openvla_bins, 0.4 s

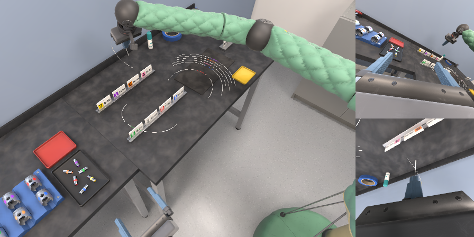R -222 -312 977, -25 21 94, -81 49 -33, 0. L -117 246 640, -63 -59 50, 72 -68 11, 110. Camera 826, -1 -57 -82

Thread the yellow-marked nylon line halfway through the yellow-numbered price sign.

78 189 138 129 114 108 0 128 128 128 128 128 128 255
